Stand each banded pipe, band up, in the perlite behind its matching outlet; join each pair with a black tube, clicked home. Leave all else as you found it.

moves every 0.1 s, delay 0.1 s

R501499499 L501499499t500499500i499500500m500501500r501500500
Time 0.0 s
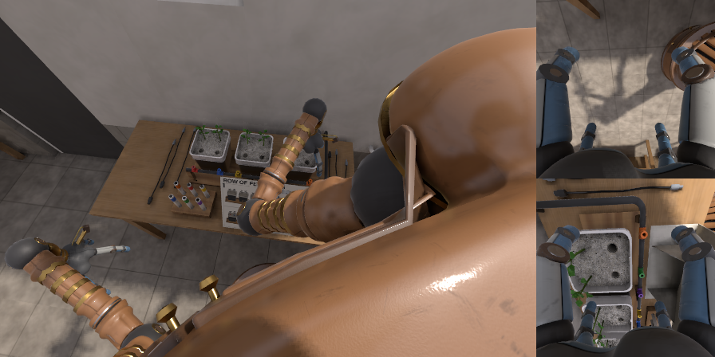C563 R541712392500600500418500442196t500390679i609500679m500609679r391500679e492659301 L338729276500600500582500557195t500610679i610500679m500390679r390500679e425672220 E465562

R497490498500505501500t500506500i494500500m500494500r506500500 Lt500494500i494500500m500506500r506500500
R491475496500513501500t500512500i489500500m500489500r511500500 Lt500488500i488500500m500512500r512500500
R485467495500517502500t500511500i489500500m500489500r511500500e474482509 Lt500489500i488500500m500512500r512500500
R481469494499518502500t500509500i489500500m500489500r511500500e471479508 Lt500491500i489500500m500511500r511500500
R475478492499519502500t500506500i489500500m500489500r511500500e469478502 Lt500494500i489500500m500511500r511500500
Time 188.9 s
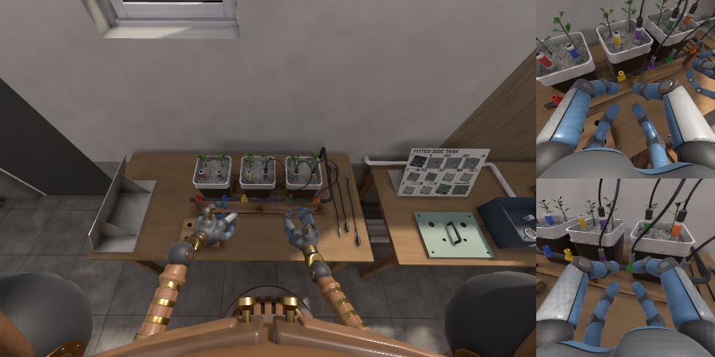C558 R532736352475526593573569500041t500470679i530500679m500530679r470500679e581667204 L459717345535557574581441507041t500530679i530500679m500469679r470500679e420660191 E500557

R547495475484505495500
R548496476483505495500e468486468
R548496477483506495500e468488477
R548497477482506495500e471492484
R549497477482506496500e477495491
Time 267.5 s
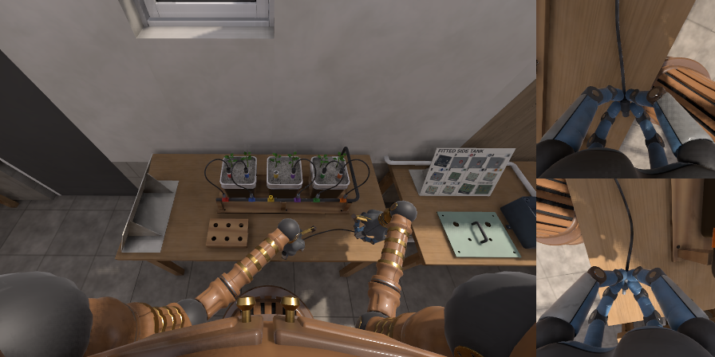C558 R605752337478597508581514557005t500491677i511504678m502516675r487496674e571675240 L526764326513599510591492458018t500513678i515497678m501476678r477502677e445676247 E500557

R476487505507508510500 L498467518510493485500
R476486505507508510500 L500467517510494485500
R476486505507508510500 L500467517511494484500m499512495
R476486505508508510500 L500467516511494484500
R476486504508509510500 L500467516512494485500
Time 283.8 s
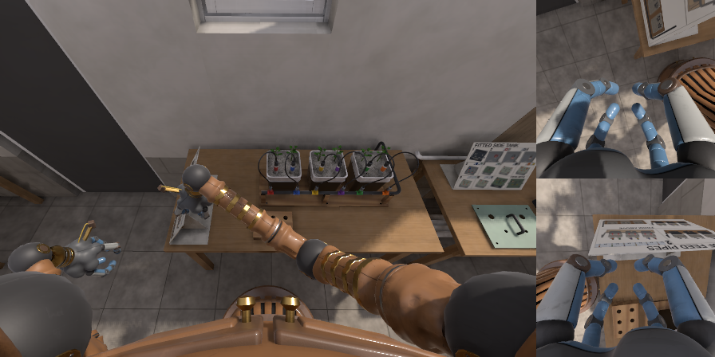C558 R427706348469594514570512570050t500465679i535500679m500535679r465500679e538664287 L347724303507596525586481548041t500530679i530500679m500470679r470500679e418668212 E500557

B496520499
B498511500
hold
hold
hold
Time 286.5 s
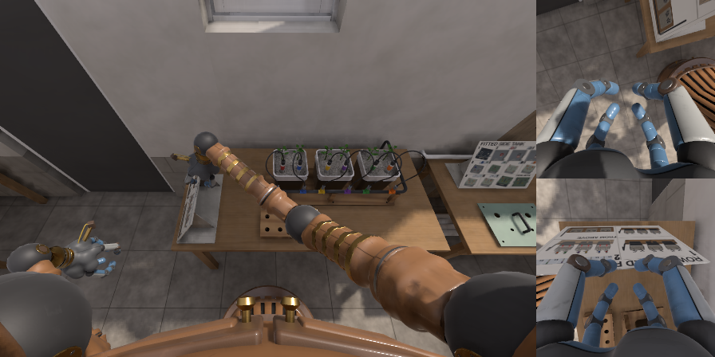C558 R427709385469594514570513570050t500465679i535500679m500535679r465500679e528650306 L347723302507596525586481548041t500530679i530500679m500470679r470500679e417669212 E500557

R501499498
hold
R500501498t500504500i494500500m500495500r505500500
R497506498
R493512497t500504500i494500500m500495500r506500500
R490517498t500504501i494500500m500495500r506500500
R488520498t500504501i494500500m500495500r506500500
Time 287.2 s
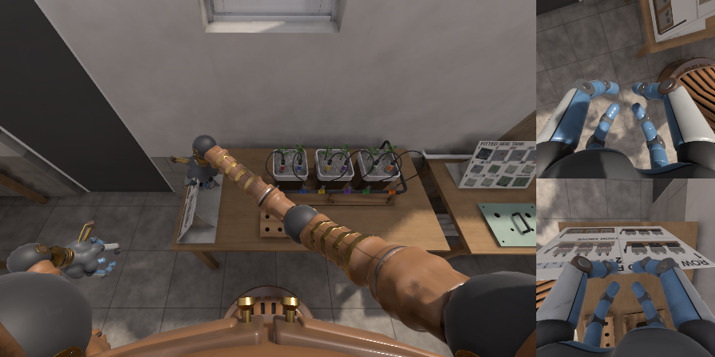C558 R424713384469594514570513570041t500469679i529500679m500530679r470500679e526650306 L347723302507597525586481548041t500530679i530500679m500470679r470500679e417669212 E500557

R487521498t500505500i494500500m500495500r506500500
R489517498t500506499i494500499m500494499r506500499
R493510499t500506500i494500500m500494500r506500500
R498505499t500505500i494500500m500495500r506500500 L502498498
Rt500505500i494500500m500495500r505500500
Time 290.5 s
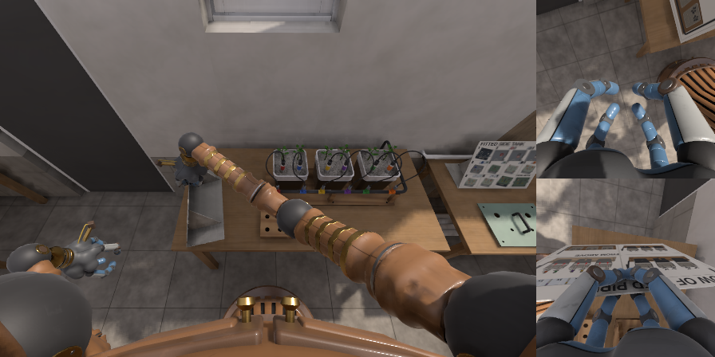C558 R416706377467594508554512583002t500489677i510499679m499511678r489501678e521645309 L347723302507596525586481548041t500530679i530500679m500470679r470500679e417668212 E500557

R533494477499481500500
R533494477499481500500
R533494477499480500500
R534495478499480499500
R534494478499481499500m503464472
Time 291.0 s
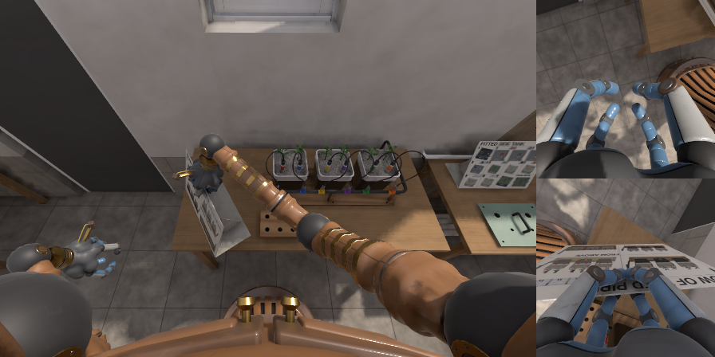C558 R434703365466594496521512597002t500489677i510499679m499511678r489501678e536655302 L347723302507596525586481548041t500530679i530500679m500470679r470500679e417668212 E500557

R537494480499481500500
R541496482499482500500e522509493
R545496486499483499500
R548496488499484499500
R550497489499484499500
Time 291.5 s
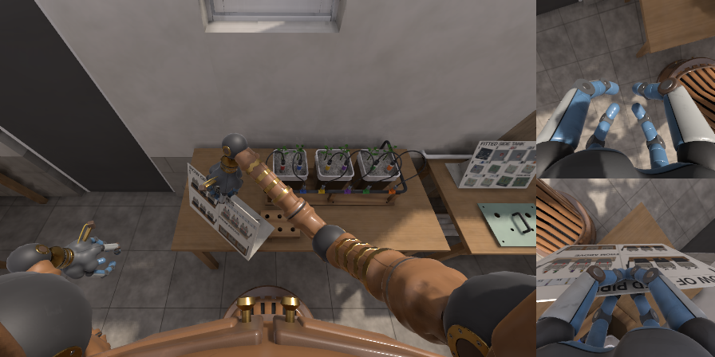C558 R455701355469594485488511599002t500489677i510499679m499511678r489501678e547662296 L347723302507596525586481548041t500530679i530500679m500470679r470500679e417669212 E500557

R551497489499484499500
R546497490499486499500 L501499499
R538498491499489499500i460504466r538496470
R533498492499490499500
R530497493499490499500e518500501
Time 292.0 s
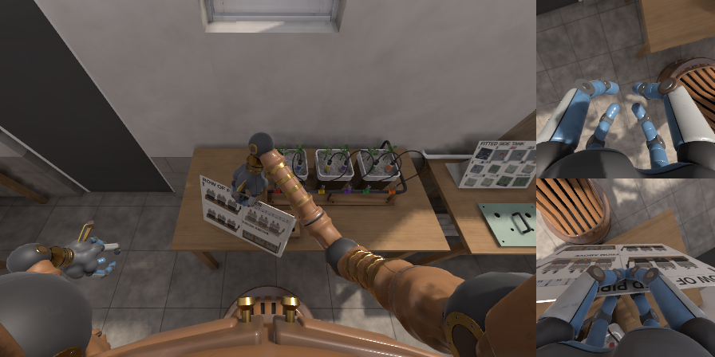C558 R478700350474594478464511593002t500489677i510499679m499511678r489501678e556667288 L347723302507596525586481548041t500530679i530500679m500470679r470500679e417669212 E500557

R527497494499491499500e526497508
R525498495499493499500e529495510
R524498495499493500500e529495510
R524498494499493500500e528494509
R528497493499492500500e532493509
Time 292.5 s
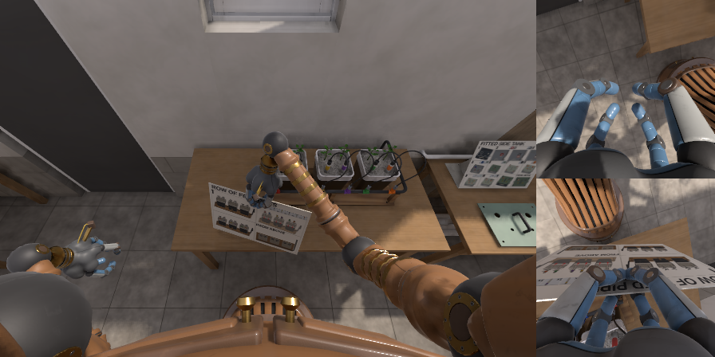C558 R491699347478594475451512586002t500489677i510499679m499511678r489501678e569666289 L347723302507596525586481548041t500530679i530500679m500470679r470500679e416668212 E500557

R533497493499490500500e536491508
R538497493499489500500e539489507
R543497492499489500500e544486506
R549498493499490499500i460505466m504465472r538495470e552482507
R552499496499494499500e558476507
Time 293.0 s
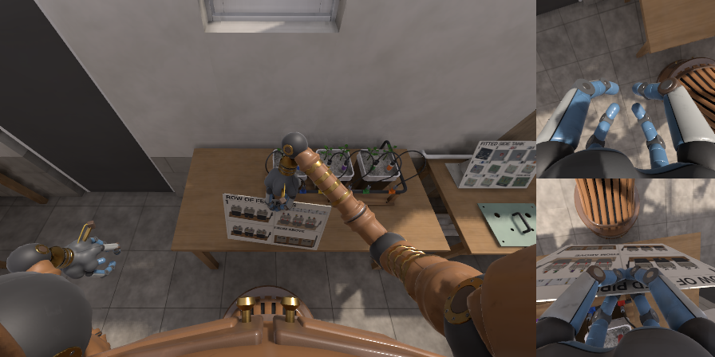C558 R511698344483594472436511576002t500489677i510499679m499511678r489501678e589662291 L347723302507596525586481548041t500530679i530500679m500470679r470500679e416669212 E500557

R553499498499497500500e560470506
R553499499e561465506
R553499500498499500500e560459506
R552499500499499500500e558454506
R552499500499499500500e553452502
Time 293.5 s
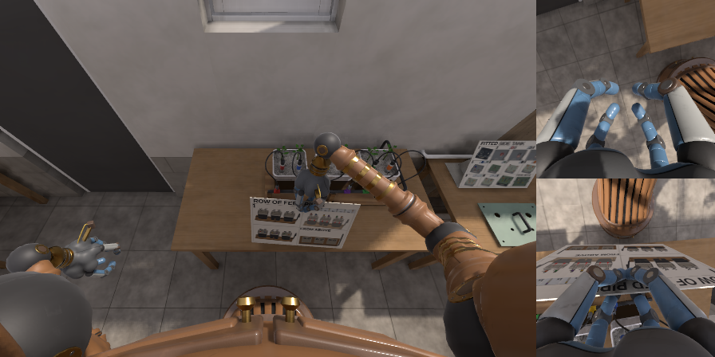C558 R538699343485594471433512573002t500489677i510499679m499511678r489501678e620646292 L346723302507596525586481548041t500530679i530500679m500470679r470500679e416669212 E500557

R552500500499499500500e541464493
R552499500e530478484
R552499499499499500500
R551499500m504465473r537494471
R551500500500499500500
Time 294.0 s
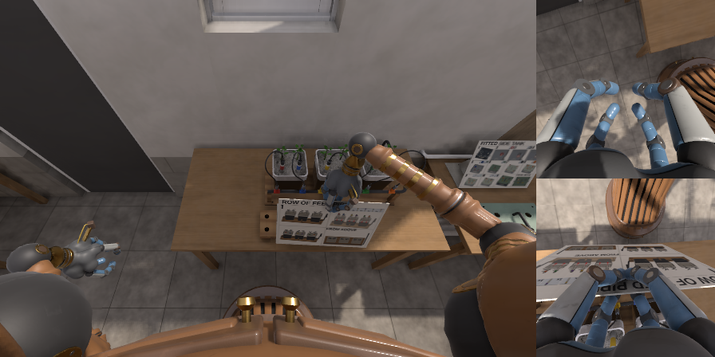C558 R566699344485594470431512572002t500489677i510499679m499511678r489501678e641630286 L346723302507596525586481548041t500530679i530500679m500470679r470500679e416669212 E500557

R550500500
R550499500t500525482i459505465m505465473e517485484
R550499500500499499500e516484486
R548501500e513487487
R544503500e510490490
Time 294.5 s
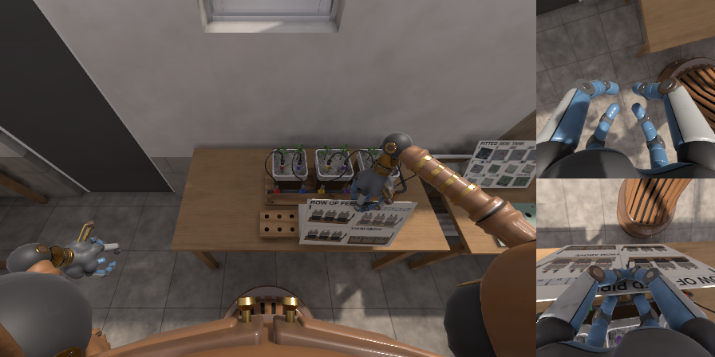C558 R593700344486594470430512571002t500489677i510499679m499511678r489501678e651623275 L346723302507596525586481548041t500530679i530500679m500470679r470500679e416669212 E500557

R535509502500499500500
R525516504
R515523506
R509526508500500499500
R506525509
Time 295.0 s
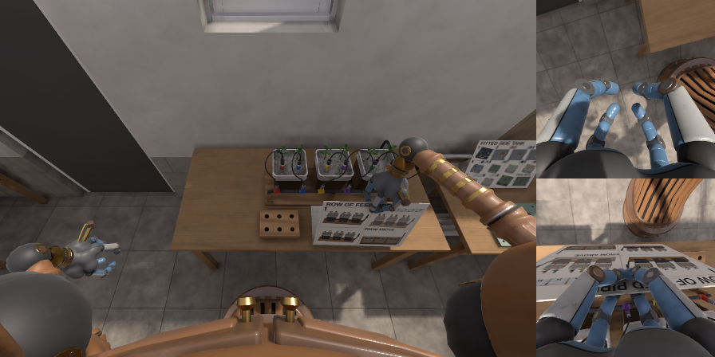C558 R608709347485594469430512570002t500489677i510499679m499511678r489501678e653621272 L346722302507597525586482548041t500530679i530500679m500470679r470500679e415669213 E500557

R506522509
R504516511
R501511513i459506464r537493470
R500508515
R499508515e493499518
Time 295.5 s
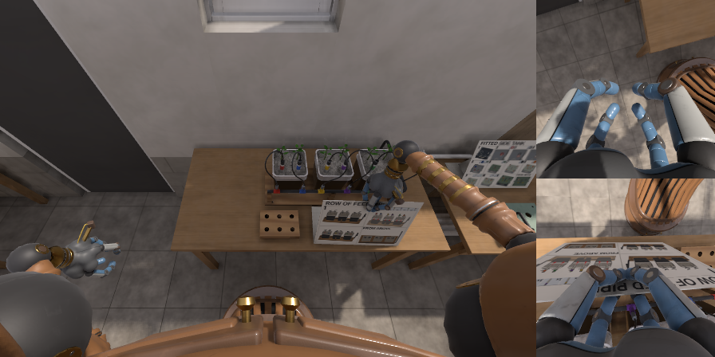C558 R611719354486594469430512570002t500489677i510500678m499511678r489501678e649625278 L346723302507597525586482548041t500530679i530500679m500470679r470500679e415669212 E500557

R499509514
R499509513
R499507509
R499506505
R499504501
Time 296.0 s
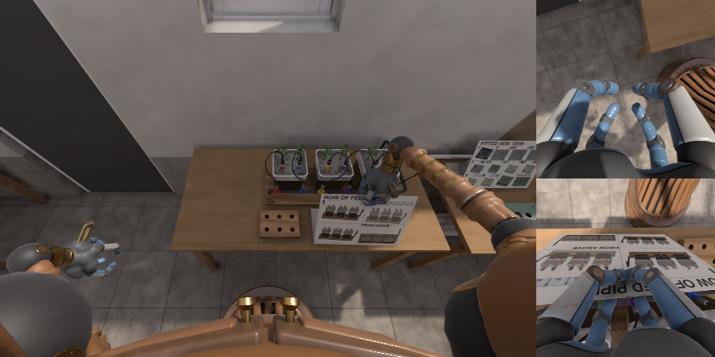C558 R611722361486594469430513570002t500490677i509500678m498511678r489501678e645625286 L346723302507597525586482548041t500530679i530500679m500470679r470500679e416669212 E500557

hold
hold
Rt500513492i477504485m504481488r521496487
R498502498t500501500i499500500m500499500r501500500
Rt500499500i501500500m500501500r499500500
Rt500498499i502500499m500501499r499499499
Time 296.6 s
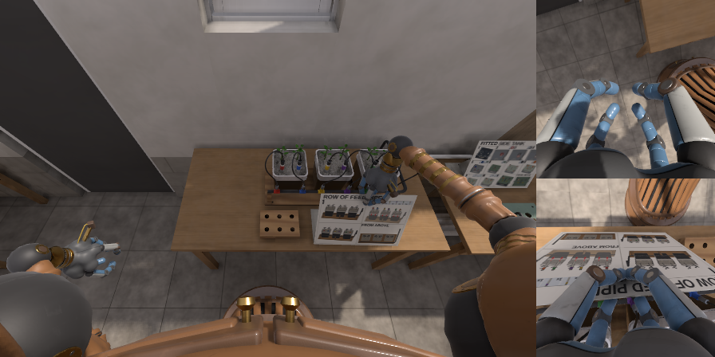C558 R611723362486594469430512570006t500488678i511500679m498513679r487502680e644625287 L346723302507597525586482548041t500530679i530500679m500470679r470500679e416669212 E500557

Rt500498499i502500499m501501499r499499499
Rt500498499i502500499m501501499r499499499
Rt500492501i510500500m502508500r491499499
Rt500486501i515500500m502516499r484498499
Rt500481502i519500501m503523500r476498499
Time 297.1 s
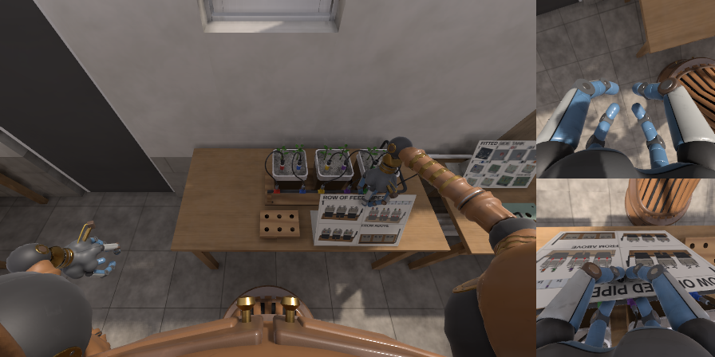C558 R610723362486594469430512570017t500482678i517500678m498518678r482501678e644625287 L346723302507597525586482548041t500530679i530500679m500470679r470500679e416669212 E500557

Rt500484501i518500501m501518500r482499500
R500499499m500510501r491500501
Rm500503501
Rm500500501
hold
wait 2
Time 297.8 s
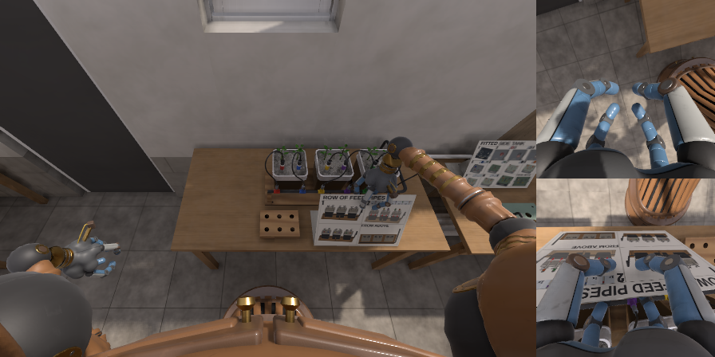C558 R610723362486594469430512570055t500463679i537500679m500538679r463500679e644625287 L346723302507597525586482548041t500530679i530500679m500470679r470500679e416669212 E500557

hold
R500498499
R500496500
R499494501
R499489504
R500480508
R500471508
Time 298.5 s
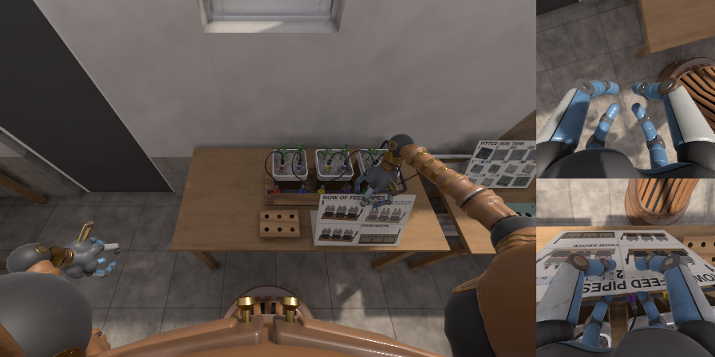C558 R610720363486594469430512570055t500463679i537500679m500538679r463500679e645624287 L346723302507597525586482548041t500530679i530500679m500470679r470500679e416669212 E500557

R500464504e509483505
R500462493
R501463479
R500470466
R500479458e516496466
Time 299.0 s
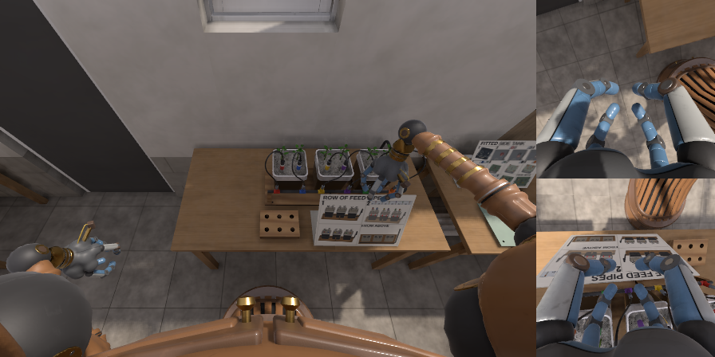C558 R611701359487594470430512570055t500463679i537500679m500538679r463500679e651617284 L346723302507597525586481548041t500530679i530500679m500470679r470500679e416669212 E500557

R500487462
R499493475
R499497488
hold
hold
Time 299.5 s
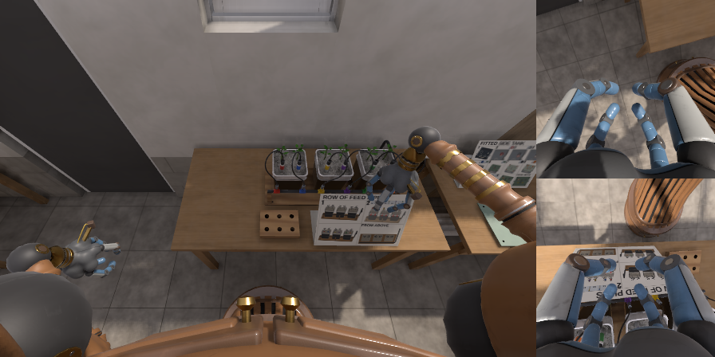C558 R611696347486594470430512570055t500463679i537500679m500538679r463500679e656616271 L346723302507596525586481548041t500530679i530500679m500470679r470500679e415669213 E500557

hold
hold
hold
R499499498
R498500498
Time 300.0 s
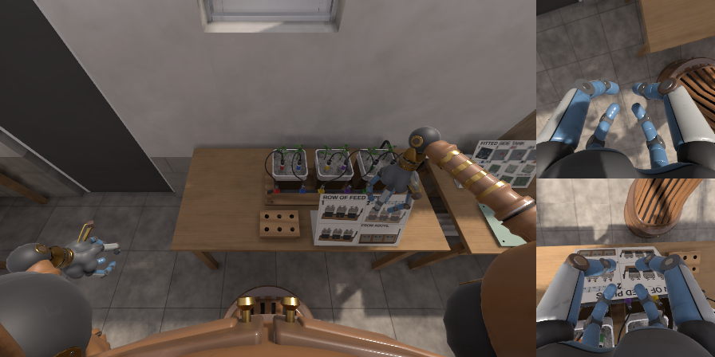C558 R611696346486594469430512570055t500463679i537500679m500538679r463500679e656616271 L346723302507596525586482548041t500530679i530500679m500470679r470500679e415669213 E500557

hold
hold
hold
hold
hold
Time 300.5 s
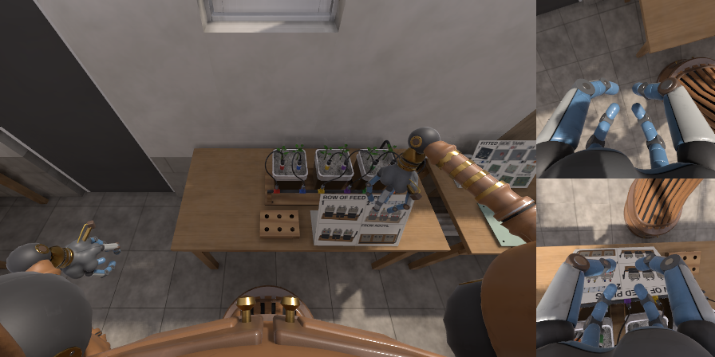C558 R610696346486594469430512570055t500463679i537500679m500538679r463500679e656616271 L346723302507597525586482548041t500530679i530500679m500470679r470500679e415669212 E500557

hold
hold
hold
hold
hold
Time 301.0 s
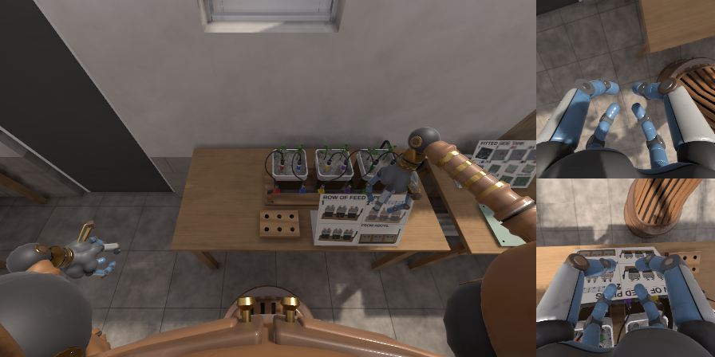C558 R610696346486594469430512570055t500463679i537500679m500538679r463500679e656616271 L346723302507597525586482548041t500530679i530500679m500470679r470500679e415669212 E500557

done
